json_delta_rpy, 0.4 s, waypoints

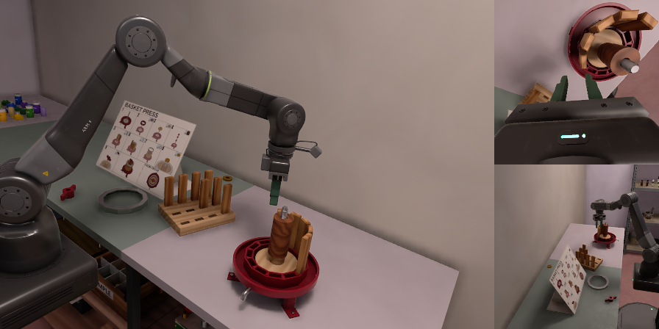R 515 -400 214, 0 0 -100, -85 -53 0, 34. Base. Camera -235 -815 643, 76 52 -38, 60 -79 11

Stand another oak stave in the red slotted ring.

{"arm": {"position": {"x": -4.6, "y": 144.0, "z": -11.7}, "rotation": {"roll": 0.3, "pitch": 0.1, "yaw": 14.0}}}
